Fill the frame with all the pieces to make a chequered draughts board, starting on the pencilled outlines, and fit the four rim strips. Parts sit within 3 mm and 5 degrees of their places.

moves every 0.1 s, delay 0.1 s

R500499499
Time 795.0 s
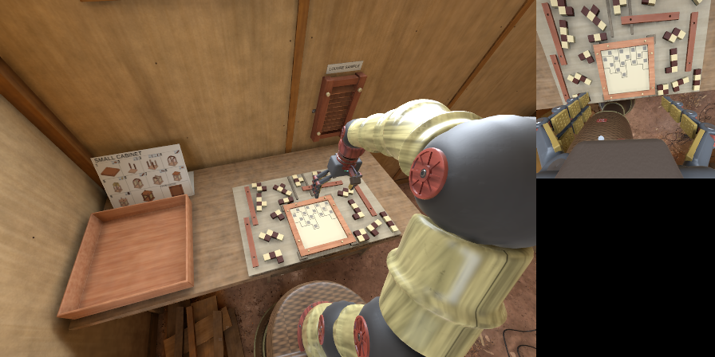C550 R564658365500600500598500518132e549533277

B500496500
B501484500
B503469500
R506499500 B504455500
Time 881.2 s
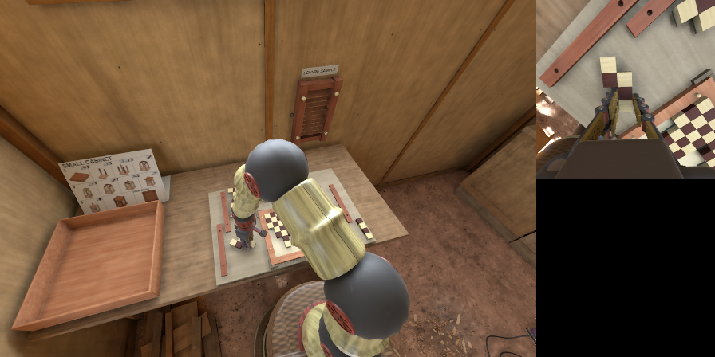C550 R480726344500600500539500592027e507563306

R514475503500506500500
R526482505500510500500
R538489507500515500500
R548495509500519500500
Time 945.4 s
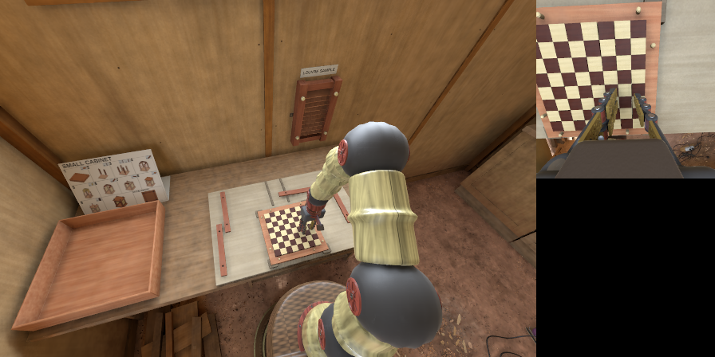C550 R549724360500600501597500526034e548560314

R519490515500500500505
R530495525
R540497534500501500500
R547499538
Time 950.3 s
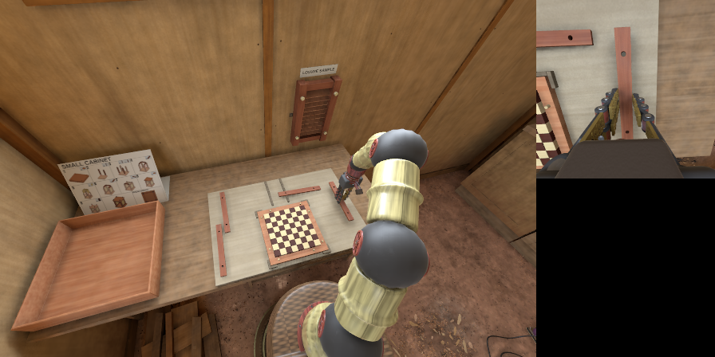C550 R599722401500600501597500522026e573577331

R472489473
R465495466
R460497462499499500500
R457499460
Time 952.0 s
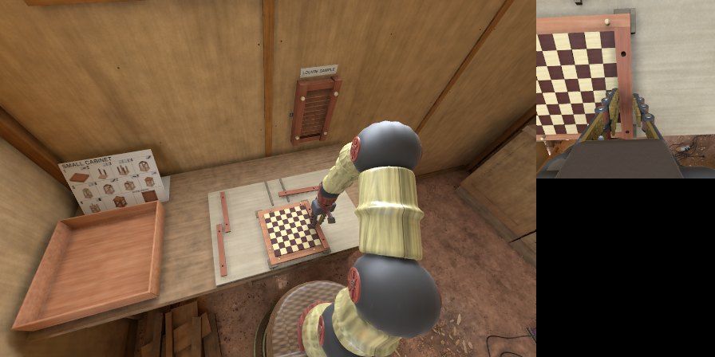C550 R561725366501600500597499526026e554563317

hold
R501499500
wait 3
R500499499
R501500499
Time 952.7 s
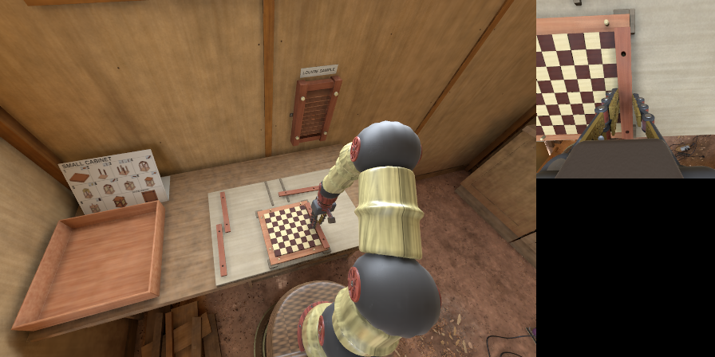C550 R561725367501600500597499526026e554563318

R501501499
R500502499
R500502498
R499501498
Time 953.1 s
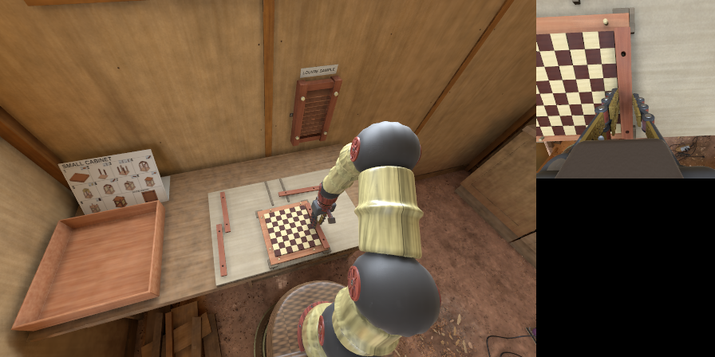C550 R562726367501600500597499526026e554564318

R500501499
R500501499
R500501499
hold
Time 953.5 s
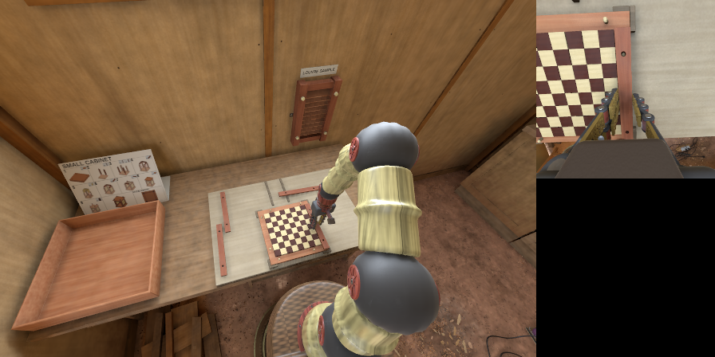C550 R562727367501600500597499526026e555564319

hold
hold
R500498499500500500510
R500498499500500500507
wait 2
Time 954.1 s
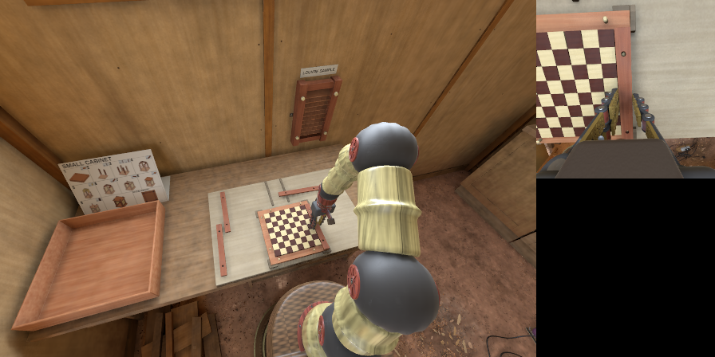C550 R562727366501600500597499526026e555564319

hold
hold
hold
R500497499
R500494500
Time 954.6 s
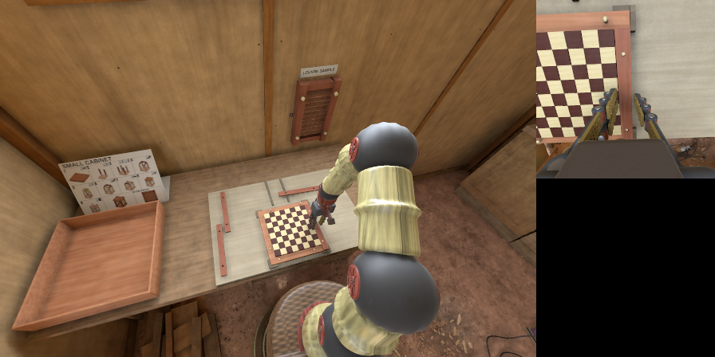C550 R562727366501600500597499526033e554564319

R499489501500499500500
R499486504500496500500
R497487512500489501500
R494491523500481501505
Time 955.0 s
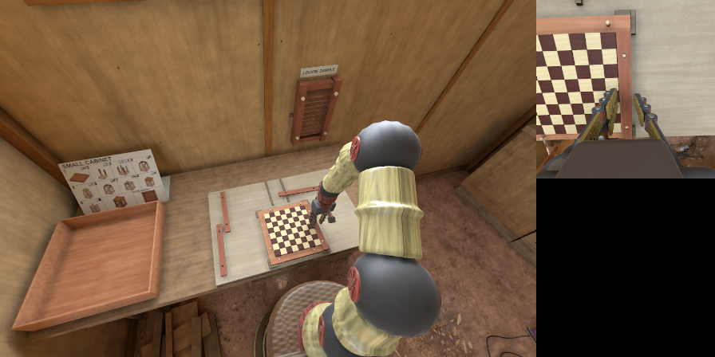C550 R561723368501600500596500530033e554562318

R491496535500472501500
R489498544500465501500
R488499550501460501500
R487498552501458501500
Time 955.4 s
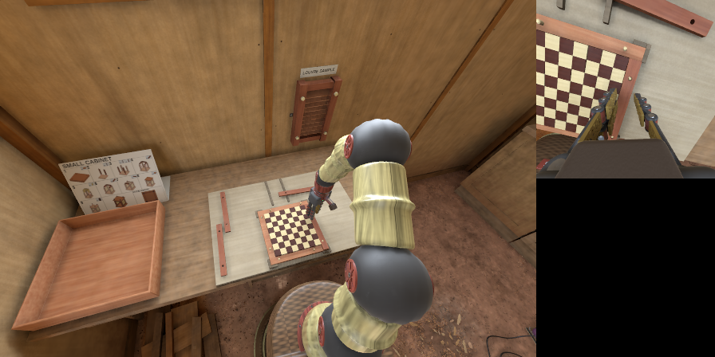C550 R557722383499600499575501566038e552567326

R487498552501458502500
R487498552501458502500
R487499550502459502500
R488499547502461502500
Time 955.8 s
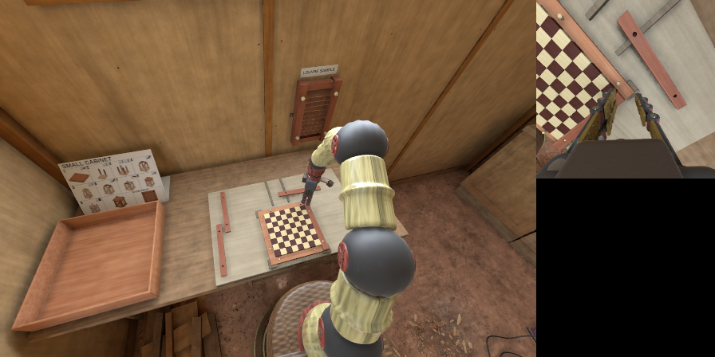C550 R552722405498600498524502597038e550576336

R490501539502467501500
R493504529502475501500
R496506516502485501500
R498505507502493501500
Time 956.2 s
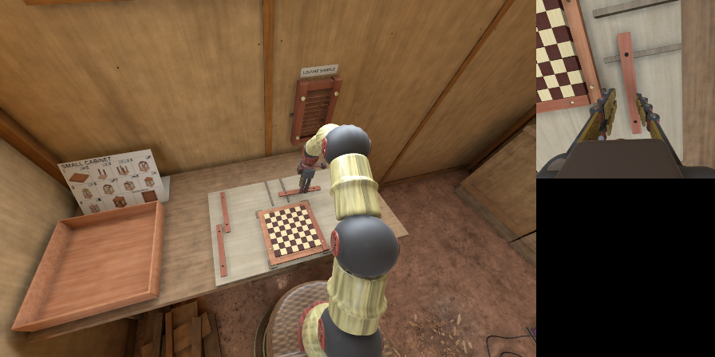C551 R549724420497600498481501598038e548584342

R499503502501498500500
R500500500
hold
hold
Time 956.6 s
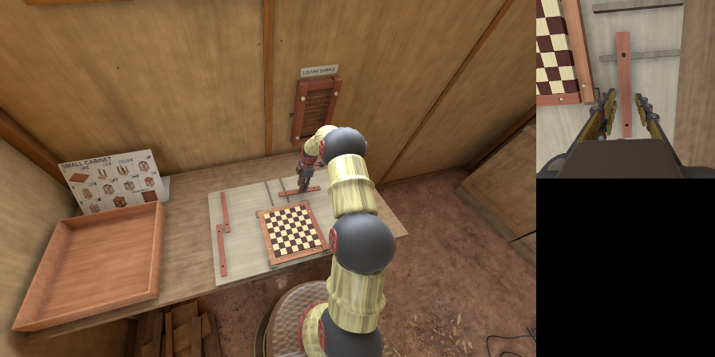C550 R548725421497600499477501597038e548585343

R500502498
R500504498501500500500
R499507499
R499508499
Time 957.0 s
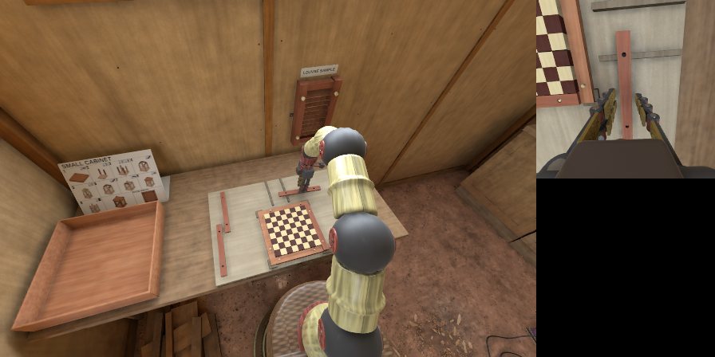C550 R548727421497600499477500597038e548586344

R499509499
R500507499
R500504499
R500502498500500500479
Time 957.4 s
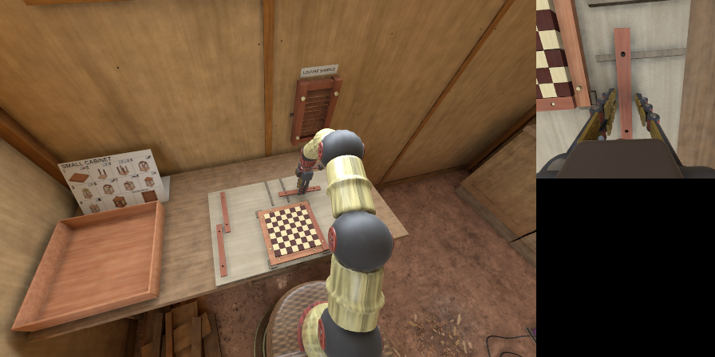C550 R548731421497600499477500597038e548589345

hold
R500499499
hold
hold
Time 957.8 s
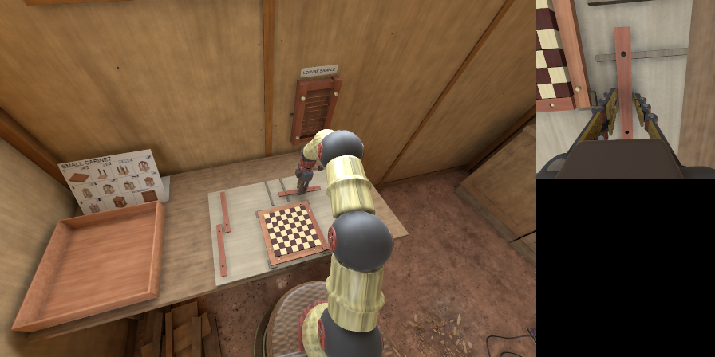C550 R548732421497600499477500597027e548589345

hold
hold
hold
hold
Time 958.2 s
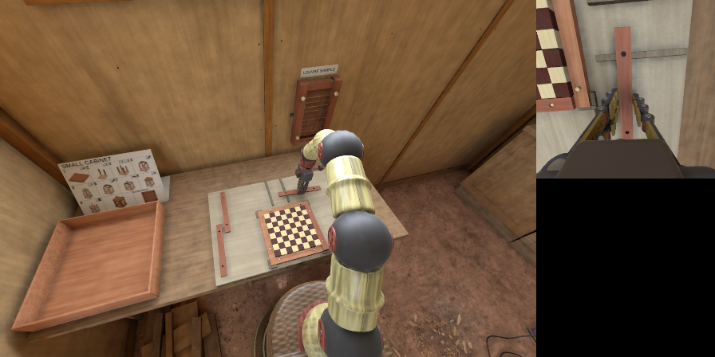C550 R548732421497600499477500597026e548589345

R500496499
R500492499
R500485499
R499479498
R496476494
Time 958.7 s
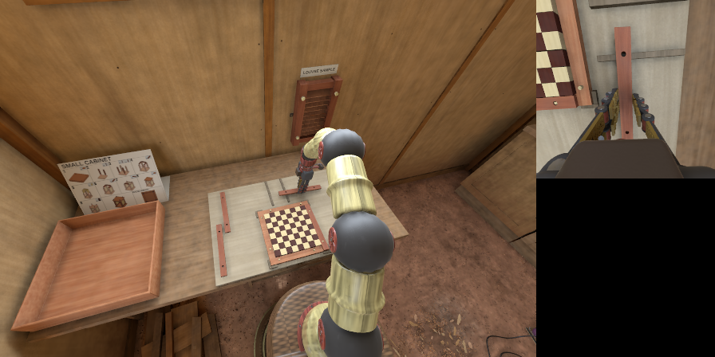C551 R548727421497600499478500597026e548586343

R492477489
R486483481
R480490473500499499500
R474496466500498498500
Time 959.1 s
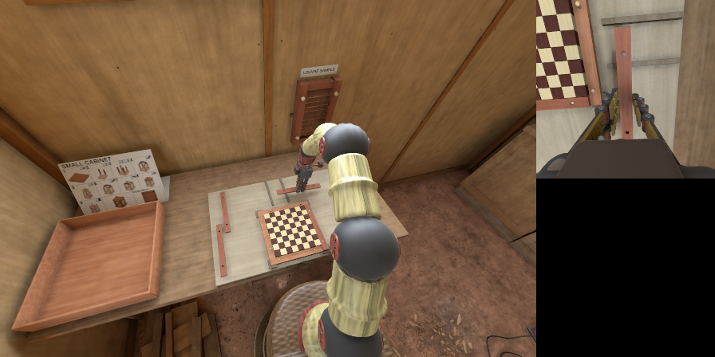C550 R542720414497600500477500597026e545578338

R472497463
R471499463500499499500
R473501464500499499500
R478503469
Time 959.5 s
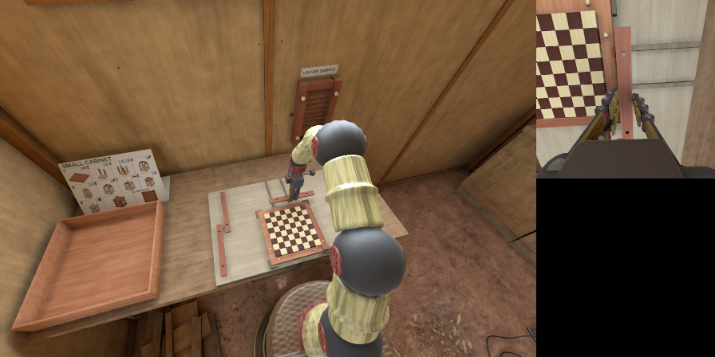C550 R531721400500600501475499597026e538571331

R483505477499499500500
R490508486499499500500
R496507493
R499505496
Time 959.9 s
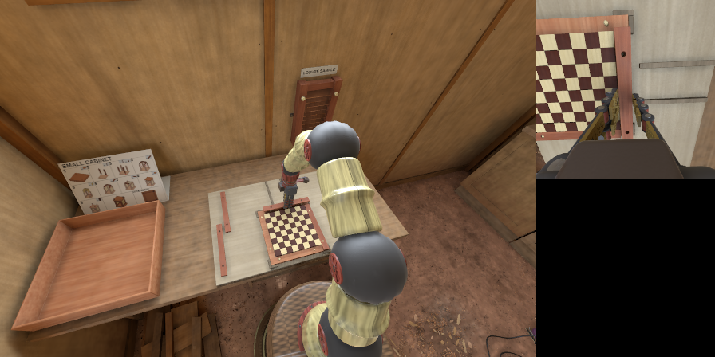C550 R526724394501600500474500597026e535571329

hold
R501499499
hold
hold
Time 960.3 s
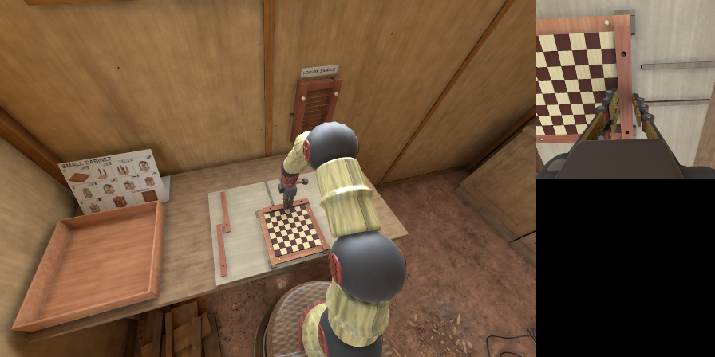C550 R526725393500600500474500597026e535572329

hold
hold
hold
R502498499
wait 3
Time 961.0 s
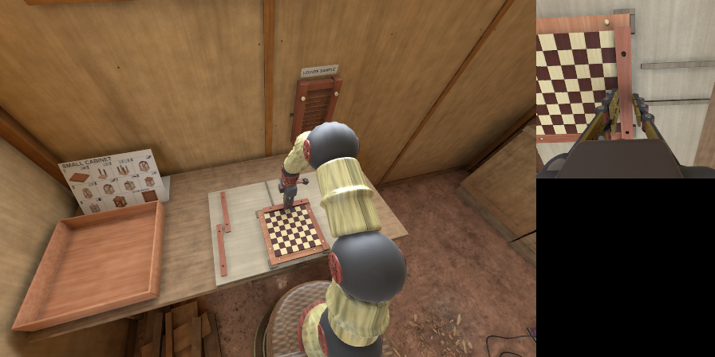C550 R526725393500600500474500597026e535572329

R500500499
R500501499
R501502499
R501502499501500500500
R501502499
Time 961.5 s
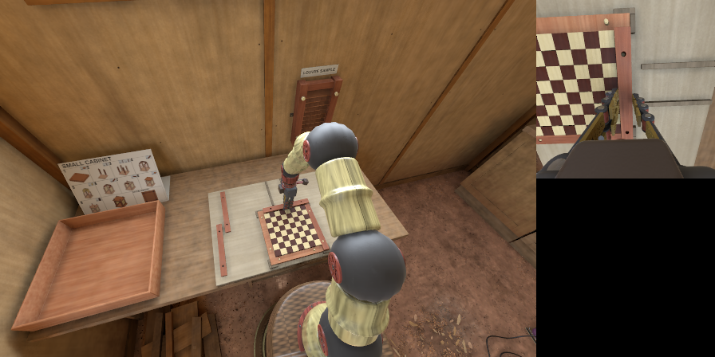C550 R526726393500600500474500597026e535572330

R501502498
R501502498
hold
hold
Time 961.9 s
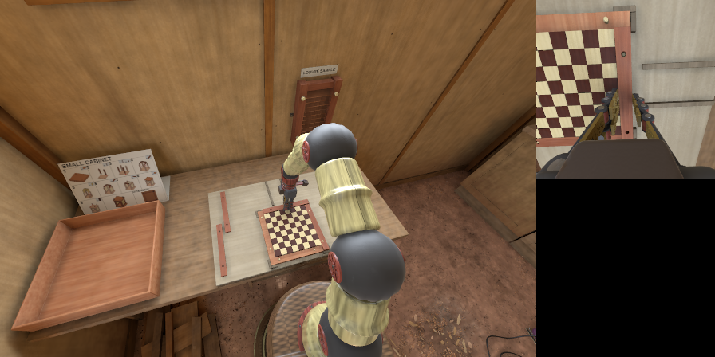C550 R526727393500600501474499597026e535573330

hold
R501498499500500500510
R501498499500500500507
hold
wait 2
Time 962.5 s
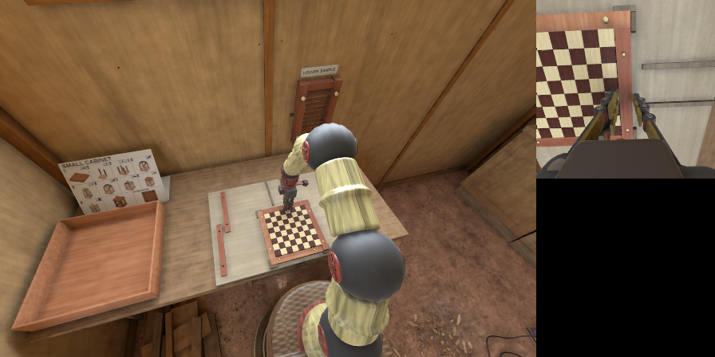C550 R526727393501600501474500597033e535573330

hold
R501497499
R501495499
R500492499500501500500
R497487499500502500500
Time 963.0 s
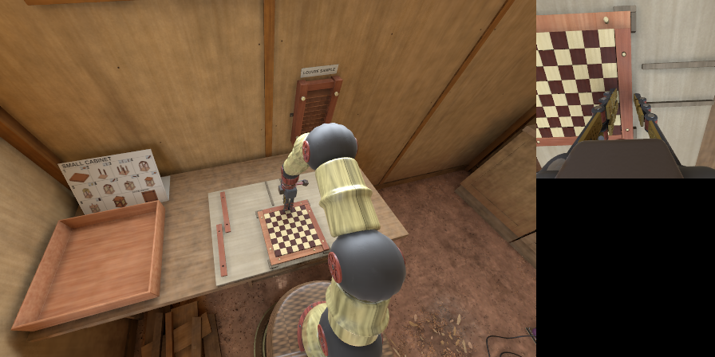C550 R526726393501600501474499597033e535572330

R489486499500506500500
R478489499500512500500
R465494498500520500505
R451497498500527500500
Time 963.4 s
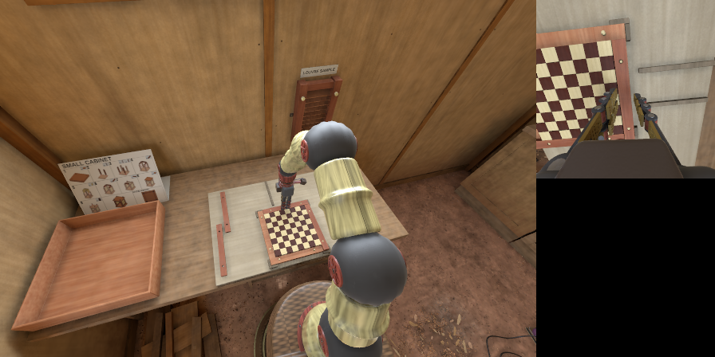C550 R519722393501600501487499599033e530570328

R442498497500532501500
R437498496500535501500
R435498496500536501500
R435498496500537501500
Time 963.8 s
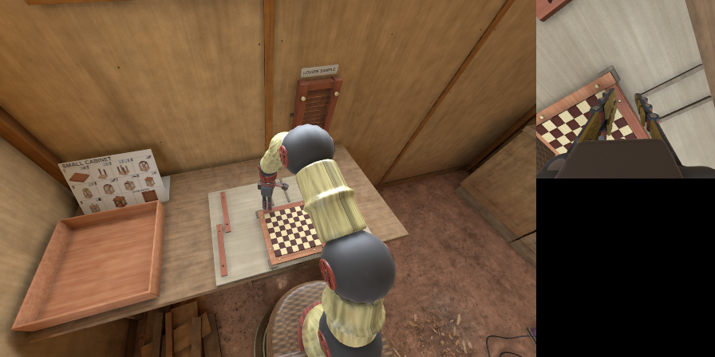C550 R495722392501600500532499595038e517573327

R435498497500537501500
R435498497500537501500
R437499496500536501500
R439499496501534501500
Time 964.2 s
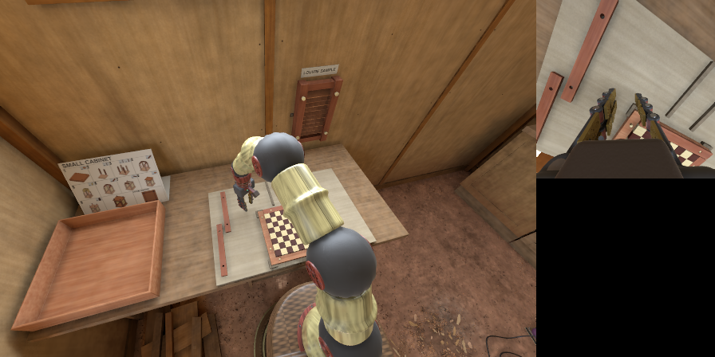C550 R468722391501600500575499566038e503578326

R447501497501530502500
R457503498500525502500
R472505498500517501500
R485505499500509501500
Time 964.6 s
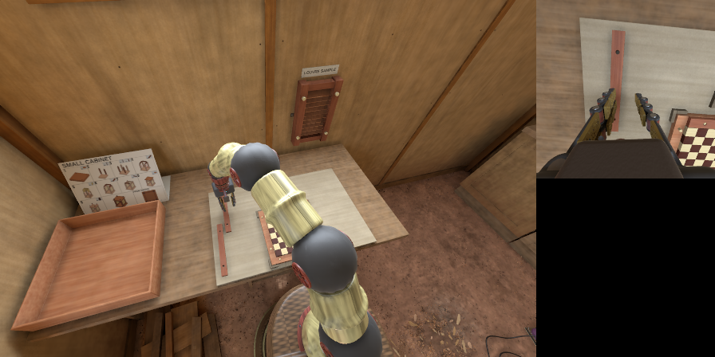C550 R448723390501600500595499531038e493584326

R495503499500504501500
R500501499
hold
hold
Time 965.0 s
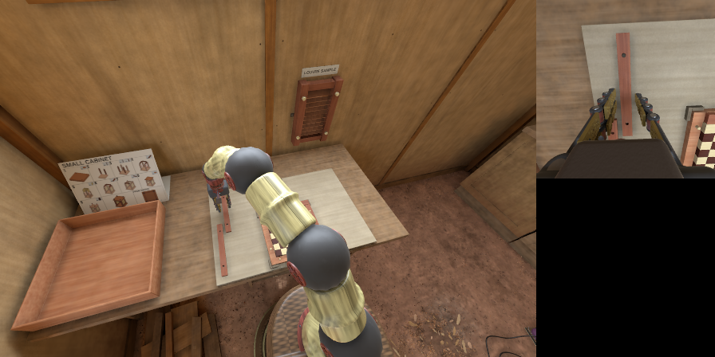C550 R445725390501600500597499525038e492586326

hold
R501502499
R501505499
R501509499
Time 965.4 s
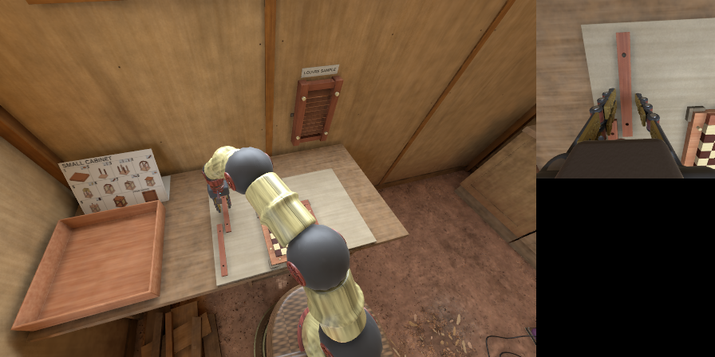C550 R445727390501600500597499526038e492587326

R501509500
R501509499
R501508499
R501506499
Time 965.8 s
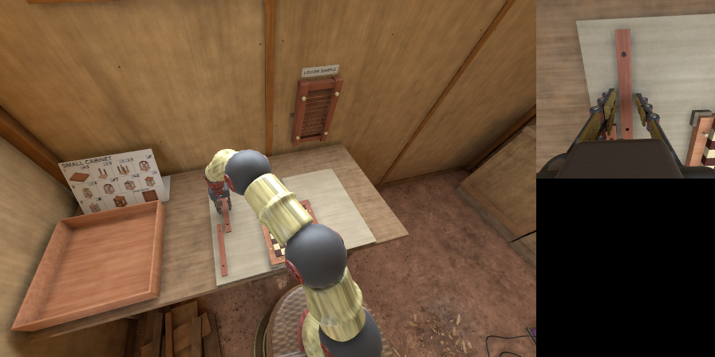C550 R445731390501600500597499526038e491589327

R501503499501500501479
R501500500
hold
R501498499500500500500
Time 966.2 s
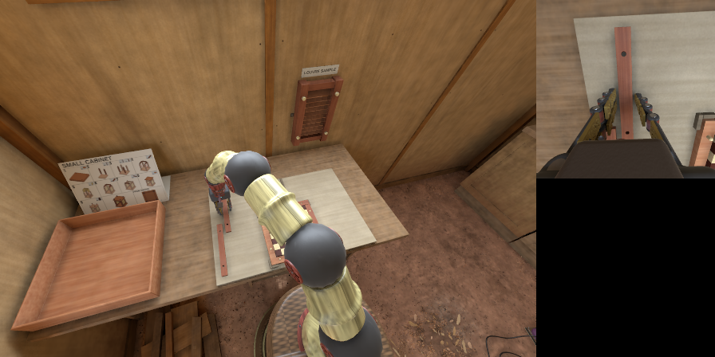C550 R445733390500600501597500526033e491590328

R501498499
hold
hold
hold
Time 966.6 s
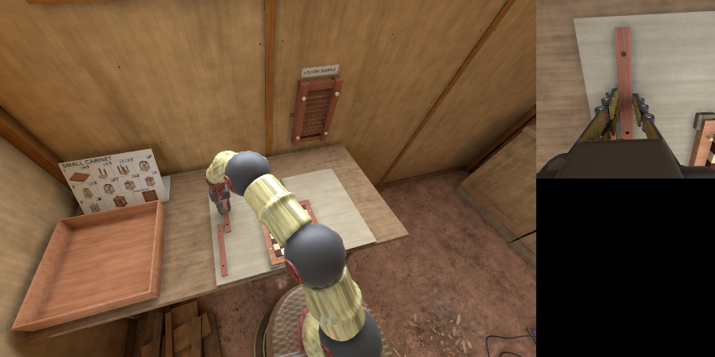C550 R445733390500600501597500526026e491590328

hold
R501495499
R501492499
R501484499
R503478498
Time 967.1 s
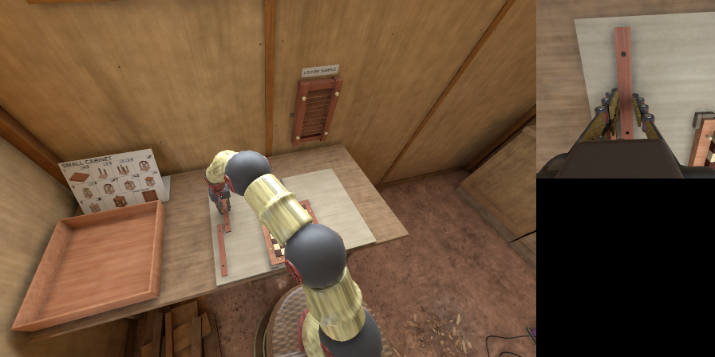C550 R445731390500600501597500526026e492588327

R507473496
R513474493
R523481487
R533489480
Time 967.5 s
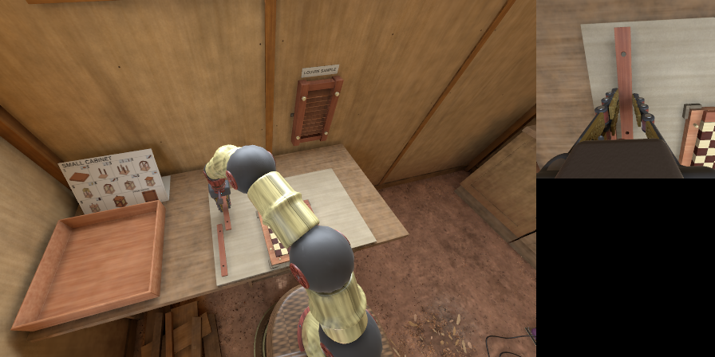C550 R448721388500600501597500526026e496580323

R542495475
R546497473
R549499471
R550499470499500499500
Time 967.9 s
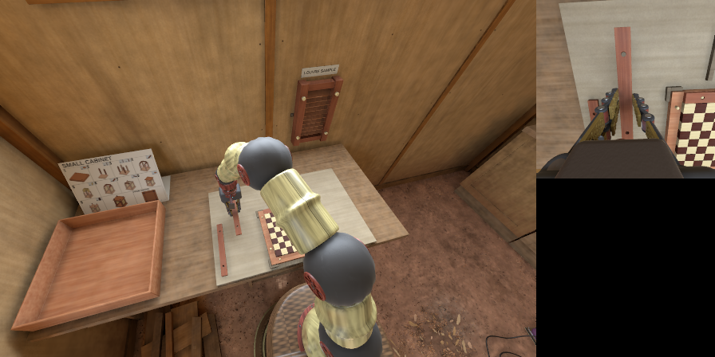C550 R465720378499600501597500526026e505570318

R549498470
R549498471
R548499472
R545501474
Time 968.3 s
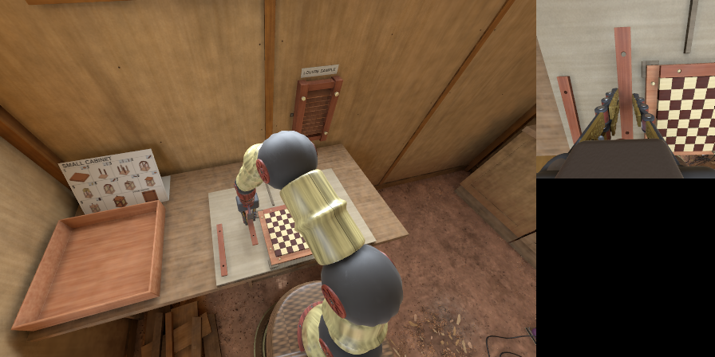C550 R484720366499600501597500526026e515563313

R537504478
R528506483
R516507490
R509507494
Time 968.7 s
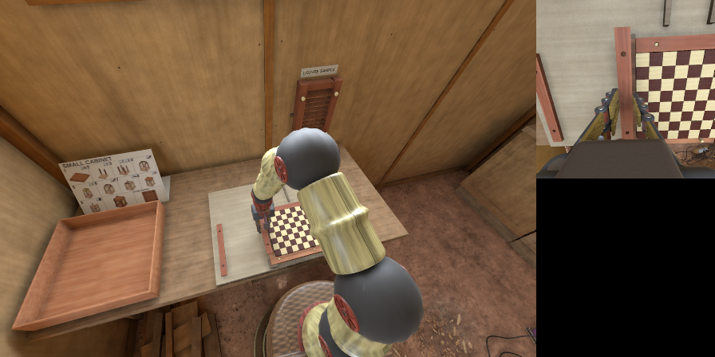C550 R498722358500600500597500526026e519562312

R503505498
hold
R501499499
hold
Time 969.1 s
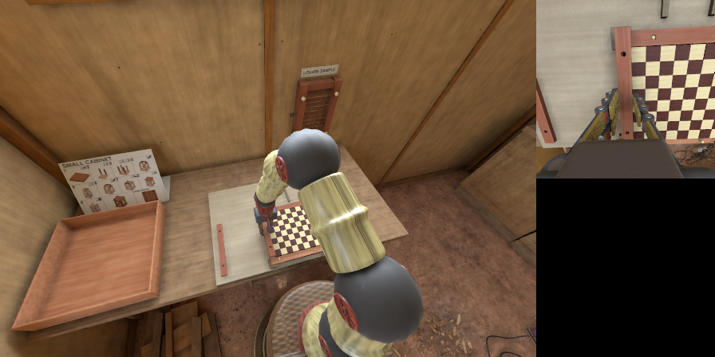C550 R499725358500600500597500526026e520563312

hold
hold
hold
R501500500
R501501500
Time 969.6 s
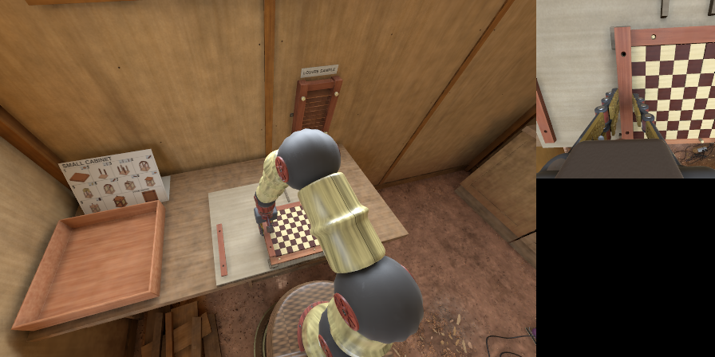C550 R499725358500600500597500526026e519563312

R501502499
R501502499
R501502499
R501502499
